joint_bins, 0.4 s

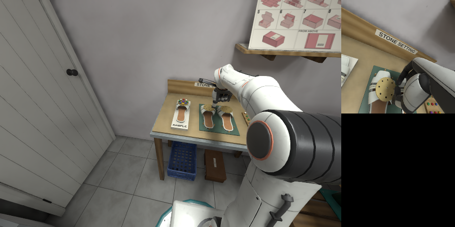R joints -2 11 92 -34 52 21, 705 -14 906, 0 1 -100, 92 -39 0, 0, tips 24 51 155, 26 78 157, 9 63 92, -14 59 82, -31 59 74. Torso joints 287. Base. Camera 25 171 1364, 76 14 -64, 18 -98 0

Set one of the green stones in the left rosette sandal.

127 128 130 127 126 130 0 128 128 128 128 128 128 128 128 128 128 128 128 128 128 128 128 128 128 128
